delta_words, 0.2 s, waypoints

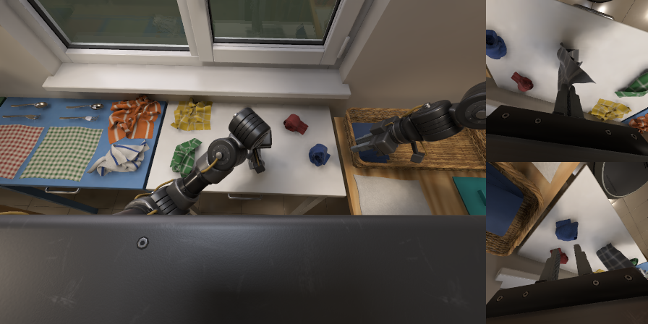R 378 559 333, -33 91 24, -60 0 -80, 28. L 32 567 333, 8 94 34, -100 9 0, 3. Base. Head 0 64. Camera 1539, 0 90 43, 100 0 0

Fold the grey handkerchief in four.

R right 1 tipaway 0 L left 47 down 37 away 2 tipaway 0 open 1 B500500501
